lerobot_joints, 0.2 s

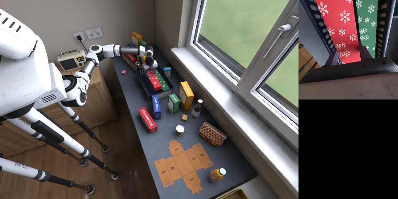R joints -56 97 98 84 82 82 72, 805 143 137, 1 -1 -100, 99 -16 1, 58. Torso joints 639. Base. Camera 394 -641 921, 27 56 -78, 87 -50 -6
{"j1.pos": -56.1, "j2.pos": 97.3, "j3.pos": 98.1, "j4.pos": 84.4, "j5.pos": 81.6, "j6.pos": 82.1, "j7.pos": 72.2, "grip.pos": 53, "t1.pos": 639.2, "forward.pos": 0.0, "left.pos": 0.0, "turn_left.pos": 0.0}

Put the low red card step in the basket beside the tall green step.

{"j1.pos": -56.2, "j2.pos": 96.0, "j3.pos": 99.3, "j4.pos": 84.4, "j5.pos": 82.8, "j6.pos": 80.7, "j7.pos": 72.2, "grip.pos": 48, "t1.pos": 639.2, "forward.pos": 0.0, "left.pos": 0.0, "turn_left.pos": 0.0}
